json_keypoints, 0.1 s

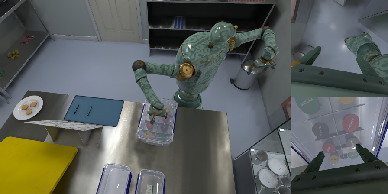R 147 -525 133, -15 18 -97, -76 -65 0, 98. L 357 299 178, 0 -1 -100, -49 -87 1, 110. Base. Camera 596 -894 1204, -49 30 -82, 61 79 -7
{"right": {"points": [165.2, -546.5, 249.7, 192.2, -487.0, 133.0, 102.0, -563.3, 132.9]}, "left": {"points": [357.1, 300.3, 297.7, 324.6, 242.8, 178.2, 388.6, 355.9, 177.1]}, "base": [0.0, 0.0, 0.000]}

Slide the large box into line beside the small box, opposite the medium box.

{"right": {"points": [179.0, -538.3, 242.1, 208.3, -480.5, 125.1, 118.1, -556.9, 124.5]}, "left": {"points": [358.0, 298.4, 298.2, 325.2, 241.1, 178.8, 389.2, 354.3, 177.7]}, "base": [-0.1, 0.0, -0.001]}
